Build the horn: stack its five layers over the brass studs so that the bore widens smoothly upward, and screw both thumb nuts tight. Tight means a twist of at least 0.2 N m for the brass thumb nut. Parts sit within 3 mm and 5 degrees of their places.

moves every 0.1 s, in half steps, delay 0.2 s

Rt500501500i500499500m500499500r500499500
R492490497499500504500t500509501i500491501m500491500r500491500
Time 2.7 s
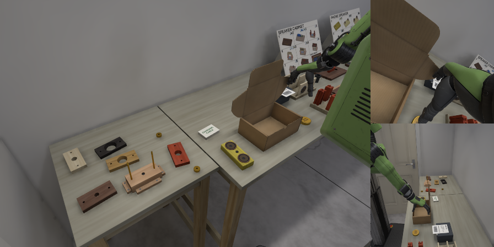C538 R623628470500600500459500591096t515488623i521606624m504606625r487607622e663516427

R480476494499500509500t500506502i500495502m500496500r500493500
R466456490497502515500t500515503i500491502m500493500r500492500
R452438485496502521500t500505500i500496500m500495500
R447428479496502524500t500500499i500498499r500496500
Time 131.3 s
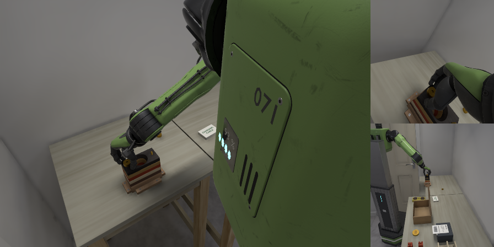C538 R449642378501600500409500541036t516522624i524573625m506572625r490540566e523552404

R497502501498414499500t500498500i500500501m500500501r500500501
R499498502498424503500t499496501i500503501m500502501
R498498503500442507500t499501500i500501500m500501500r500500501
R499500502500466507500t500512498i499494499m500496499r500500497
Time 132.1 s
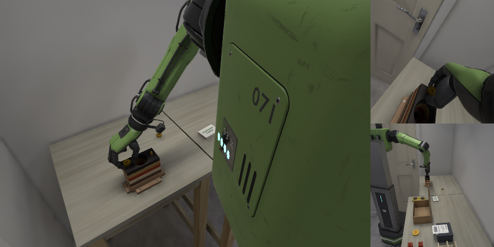C538 R449642378497600501411498454019t515531623i523565625m506565624r490540563e511537409

Rr500500497
Rt501515495i499494499r500501497
R497500498498508499500
R497498498499524494500
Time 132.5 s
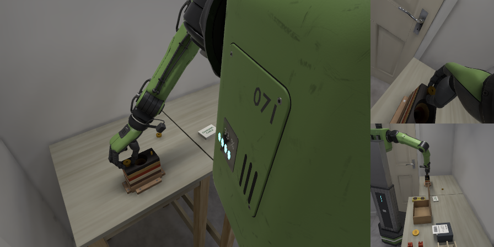C538 R449642378497600501411498454018t515531623i524564624m507565624r490541559e511537409

R495500497500542493500t502516495r500501498
R495500497502562494500t503517495i499494498m499492497
R497498498501574498500
R498498499499576502500
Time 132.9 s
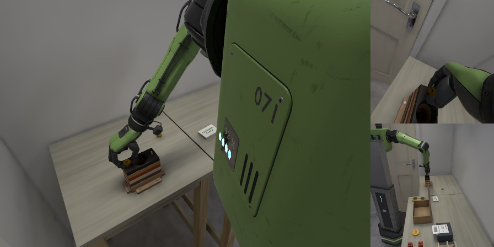C538 R448642378501600501403501476018t514531623i523563625m507564624r490542557e513539409

R500498500499576504500
R498500499501578503500
R498500499501578503500
R497500498500576500500
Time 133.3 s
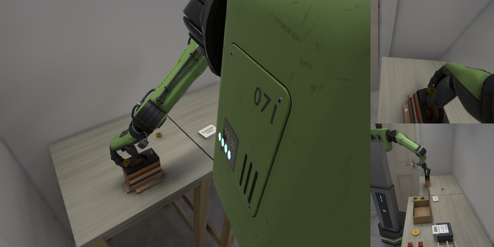C538 R448642378501600500405501532017t515531624i523563624m506564624r490542556e524554403

R496500499498576499500
R496500499498576499500
R496498502499576497500t505517495r499501500
R496498502499576497500
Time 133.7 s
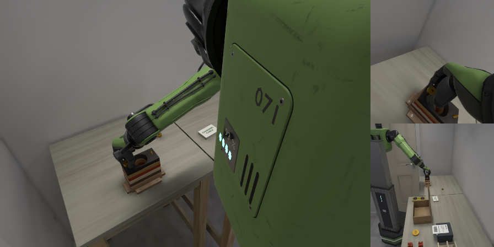C538 R448642378500600499439501579017t514532624i523564624m506565624r490542556e526573390

R498498503501576498500
R498498503503576499500
R498500503504568501500t503509498i499497500m500496499r500501498
R498500503504552501500t502502499i500500501m501499500r500501499
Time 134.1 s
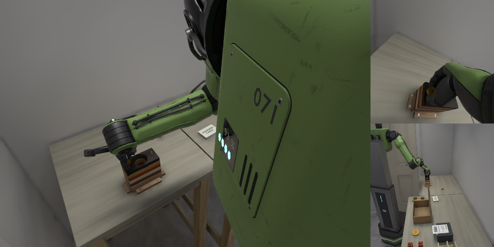C538 R448642378500600498492502600017t516532624i523564625m506564624r489543556e518585378

R498500503504534501500t501501500i500499500m500499500
R499500504503516499500t500501500m500499500r500499501
Rt500499500i500501499m499501499
R499500502500504500500t500499500i500503500m500502500
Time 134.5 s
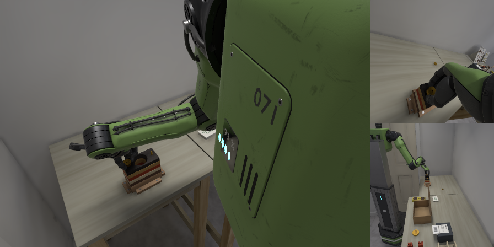C538 R448642378500600501527499596020t515530624i524564625m506565625r489544555e512589373

R499500502500494500500t501497500i500505500m500504500
R501500503497474501500t501493499i500506500m500505500r500499503
R502500501496450499500t500493500i500504500m500504500r501498506
R503500499496428499500i500503500r501497506
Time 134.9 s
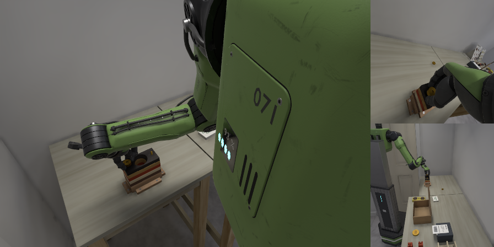C538 R448642378500600501523499597025t515528624i524568625m506568625r489543556e514588375

R501500498497416501500m501501501r500499506
R501500496499414502500r500500504
R501500496501414503500m500501500r500500503
R502502497501412503500m500501500r500500502
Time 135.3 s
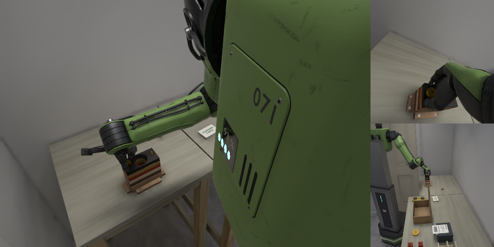C538 R448642378501600499469502595035t515521624i524572625m506572625r490540563e524578386

R501502498501412503500
R501500498500414500500
R500500500499414497500t500503500m500499500
R499500502499412497500t500511498i500497500m500495499r500500498
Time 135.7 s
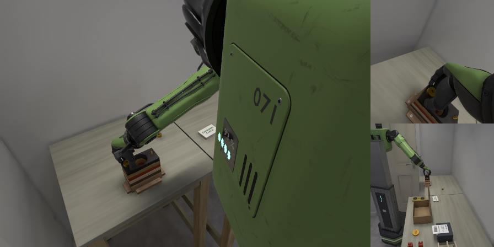C538 R448642378500600500417500555036t515521624i524572625m506572625r490540566e526558400

R497502501499412497500t501517496i499493499m500492498r500500497
R497502501498412499500t501516496i499492499m500492498r500500497
R499498502498424503500t500508498i500496499m500496499r500500497
R498498503500444507500t498501501i501501501m500500501r500500497
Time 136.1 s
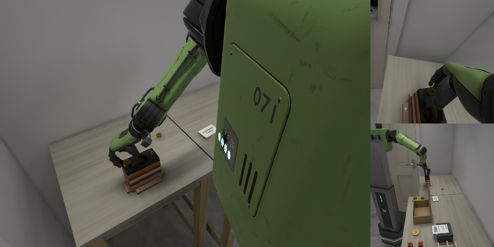C538 R448642377502600501400502491021t516530623i523567624m506566624r490540564e514540409

R498500503500466507500t499505499i500500501m500498499
R498500503499484504500t499512496i499496499m500495498r500501497
Rt498513496
Rt498514496i500494498m500492498r500501497
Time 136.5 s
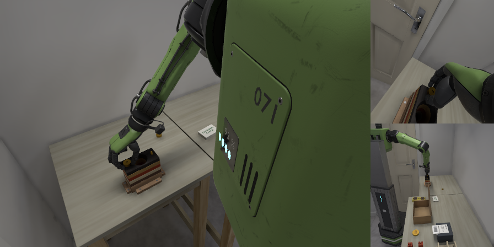C538 R449642378498600501411498455020t518531623i523566625m506566624r490540560e511537409

Ri500495499
Rr500501498
Rt498515495m499492497
R493500503500510500500r500501499
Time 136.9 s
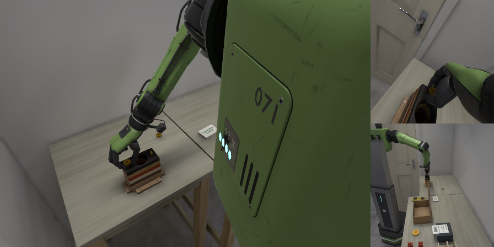C538 R449642378497600500411498454017t518532623i523564624m507565624r490542557e511537409

R493500503501524496500
R493502503500544493500
R493502503502562494500
R494500501501574498500
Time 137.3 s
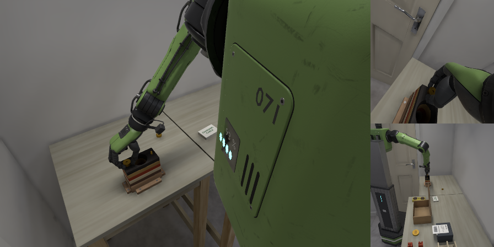C538 R449642378500600500407500464017t516532623i523563624m506565624r490543556e512538409

R498500503499578502500
R498500503501578503500
R499502502501578503500
R500502500501578503500t501513496
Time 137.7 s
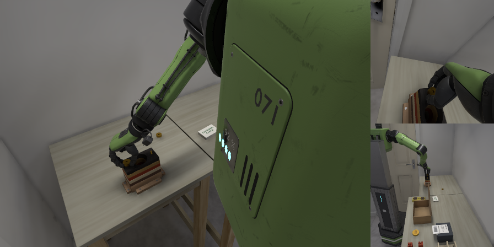C538 R448642378501600500402501518017t515532623i523563624m506565624r490543556e521549405

R499502502500578500500t501511497i499497500m500492498
R499502502499576497500t501513496i499496499m500491497
R498500503499576497500t501512497i500497500m500492498
R497500505498576499500t501514496i500497499m500492497
